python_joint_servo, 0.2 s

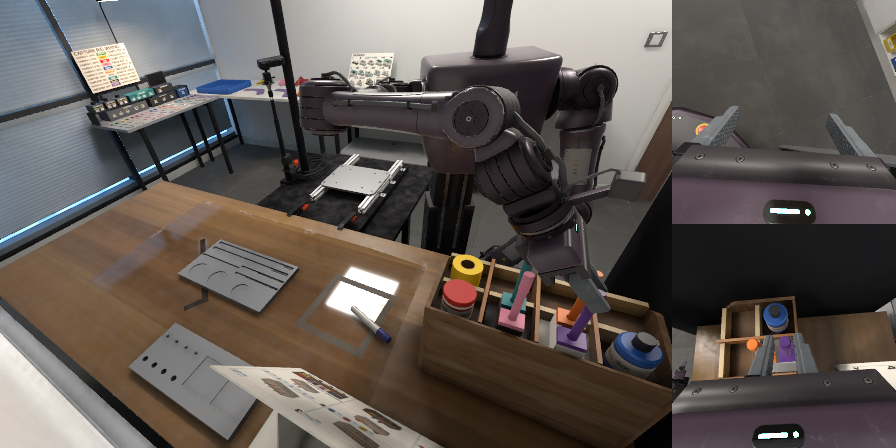R joints 108 30 -96 86 -52 19 -90, 607 14 1224, 26 59 -76, 91 -41 0, 24. L joints 19 8 -124 50 -68 -44 125, 18 271 614, -20 66 -72, 71 61 36, 110. Torso joints 833. Base. Camera 906 -270 1576, -79 -13 -60, -9 99 -10
right.servo_j([1.883, 0.532, -1.679, 1.492, -0.915, 0.335, -1.566])
right.gripper.move(0.024)
left.servo_j([0.329, 0.145, -2.160, 0.879, -1.186, -0.769, 2.180])
left.gripper.move(0.110)
torso.move(0.833)
base.move(0.000, 0.000, 0.000)

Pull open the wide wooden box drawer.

right.servo_j([1.888, 0.537, -1.676, 1.496, -0.920, 0.340, -1.565])
left.servo_j([0.329, 0.145, -2.160, 0.878, -1.186, -0.769, 2.180])
